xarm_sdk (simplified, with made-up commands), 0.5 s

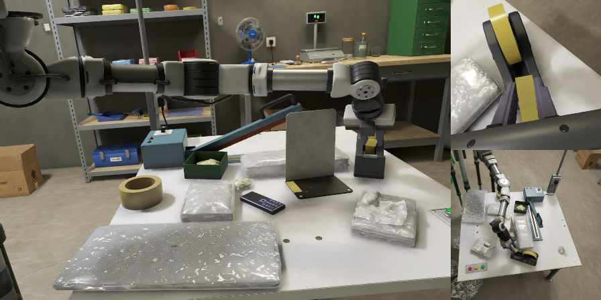R 970 -320 103, 60 17 -78, 35 -94 6, 24. Camera 161 -727 375, 58 75 -32, 78 -62 -6
arm.set_servo_cartesian([969.8, -319.6, 102.9, 175.5, -38.2, 23.1])
arm.set_gripper_position(182)

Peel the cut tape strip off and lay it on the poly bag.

arm.set_servo_cartesian([916.9, -356.8, 112.8, 179.7, -32.1, 0.6])
arm.set_gripper_position(152)
